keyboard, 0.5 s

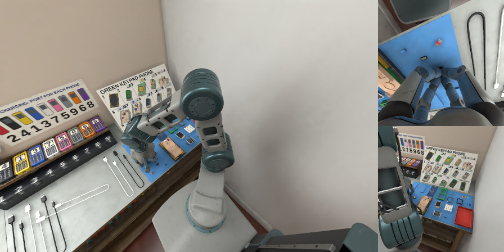R -211 643 336, -7 98 16, -92 -12 36, 2, tips 0 -11 159, 13 0 159, 0 10 159, -12 0 158. Base. Camera 666, 0 76 65, 100 0 0

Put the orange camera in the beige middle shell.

> d11 r19 w14 q2 x2
